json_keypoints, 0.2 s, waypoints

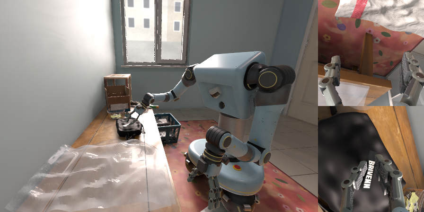R 577 -400 447, 70 -2 -71, 58 -57 58, 17. L 486 240 385, 25 0 -97, 1 100 0, 104. Camera 823 541 850, -45 -85 -28, -89 46 1
{"right": {"points": [492.6, -398.0, 532.8, 566.1, -389.6, 436.6, 587.4, -410.9, 458.2]}, "left": {"points": [455.5, 240.2, 501.4, 486.7, 302.1, 385.5, 485.5, 178.1, 385.3]}}

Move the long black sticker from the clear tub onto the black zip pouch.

{"right": {"points": [492.4, -397.3, 533.0, 565.9, -388.9, 436.7, 587.2, -410.3, 458.3]}, "left": {"points": [455.5, 240.2, 501.3, 486.7, 302.1, 385.4, 485.5, 178.1, 385.2]}}
